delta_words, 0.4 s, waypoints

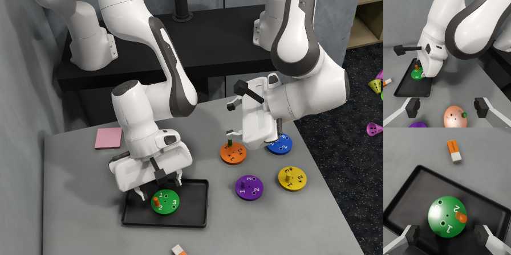R -146 905 573, 23 83 -51, -91 0 -40, 80. L 46 773 682, -90 43 7, 7 -1 100, 80. Camera 956, -5 76 65, 100 7 0

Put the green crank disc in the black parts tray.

R left 10 up 73 away 25 tipaway 0 L right 0 tipaway 0
